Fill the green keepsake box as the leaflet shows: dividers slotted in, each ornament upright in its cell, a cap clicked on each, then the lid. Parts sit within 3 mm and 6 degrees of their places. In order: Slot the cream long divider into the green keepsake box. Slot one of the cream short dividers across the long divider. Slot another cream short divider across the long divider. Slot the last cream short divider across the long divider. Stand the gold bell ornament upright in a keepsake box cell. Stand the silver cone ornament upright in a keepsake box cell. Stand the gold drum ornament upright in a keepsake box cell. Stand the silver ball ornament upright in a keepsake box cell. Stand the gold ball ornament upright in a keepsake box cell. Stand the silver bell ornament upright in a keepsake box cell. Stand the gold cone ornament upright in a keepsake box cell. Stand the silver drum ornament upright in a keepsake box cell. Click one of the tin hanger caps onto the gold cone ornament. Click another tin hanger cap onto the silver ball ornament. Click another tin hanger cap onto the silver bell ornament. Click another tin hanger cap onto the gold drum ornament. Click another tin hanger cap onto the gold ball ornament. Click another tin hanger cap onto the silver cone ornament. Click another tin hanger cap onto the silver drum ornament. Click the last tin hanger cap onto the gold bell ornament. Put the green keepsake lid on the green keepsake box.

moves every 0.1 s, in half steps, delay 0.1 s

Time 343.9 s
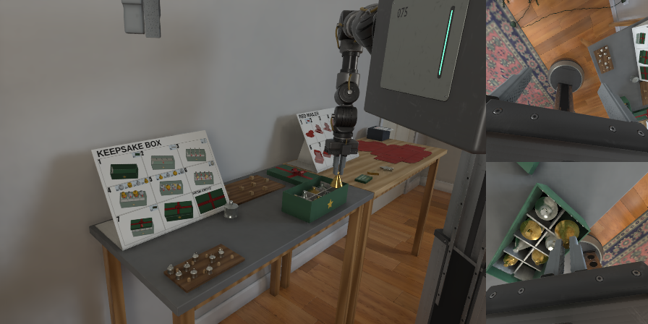C518 R590610547499600500599501515010e593477563 L468497363499600500491500600110e520429329

R500570497e424580501
R502554496
R504536496
R503516497
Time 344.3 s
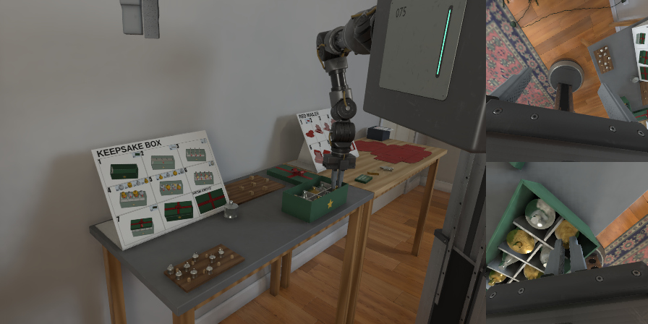C518 R589623547500600500599500515010e577492563 L467497363500600500491500600110e520429329

R500504497500500500515
R499500499500500500511
R500502500
hold
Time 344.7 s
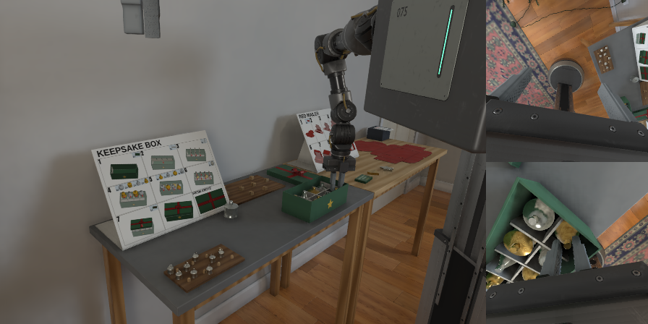C518 R589624547500600500599500515025e575495563 L467497363500600500491500600110e520429329

hold
hold
hold
hold
hold
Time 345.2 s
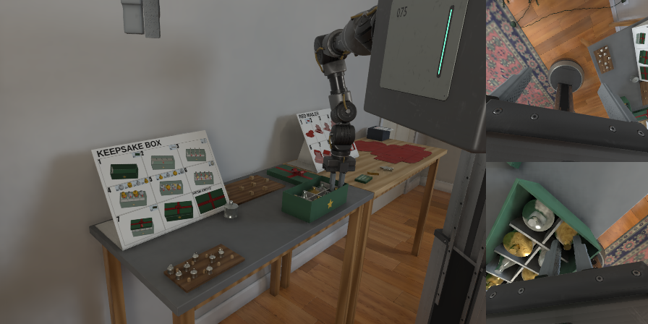C518 R590625547500600500599500515021e575495563 L467497363500600500491500600110e520429329

R500484497
R503466497
R503438497e537432504 Le500500500
R499414496e540406501
